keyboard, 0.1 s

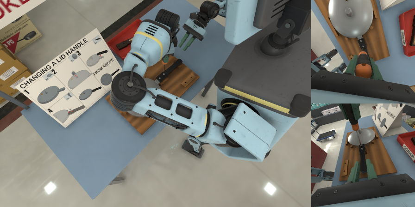R 135 825 619, -57 54 -62, -73 0 68, 20. L 39 748 509, 0 100 -1, -18 1 98, 33. Base. Camera 952, 0 94 35, 100 0 0

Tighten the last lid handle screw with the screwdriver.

L> f2 x32
